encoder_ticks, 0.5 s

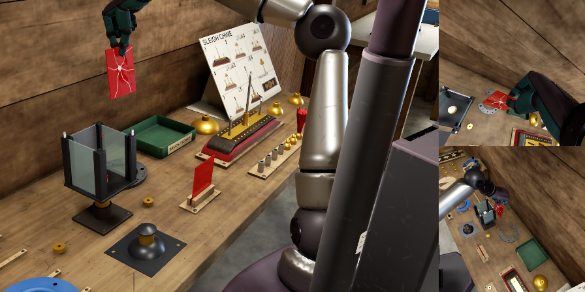R joints 31 28 68 60 -35 74 17, 600 102 364, -7 2 -100, 98 17 -6, 0, tips 15 40 124, 16 53 125, 7 45 63, -10 42 56, -22 42 51. Torso joints 575. Camera -295 596 665, 65 -60 -46, -64 -76 8
2397,2368,2818,2732,1650,2890,2238,0,15,40,124,16,53,125,7,45,63,-10,42,56,-22,42,51,575

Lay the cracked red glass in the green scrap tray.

2248,2572,2715,2373,1569,2989,2063,0,16,53,119,18,39,120,6,44,63,-11,42,57,-21,42,50,575
